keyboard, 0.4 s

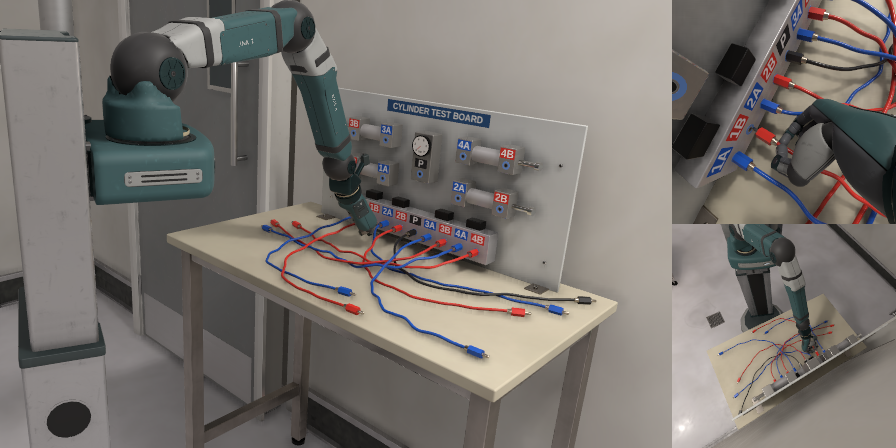R 87 505 1559, -10 57 81, 63 67 -40, 0, tips 18 37 106, 19 51 108, 6 45 62. Base. Camera 1396, 2 31 95, 100 -5 0

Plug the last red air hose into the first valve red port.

> d4 w5 thumb 1 1 -2 index 1 -1 -2
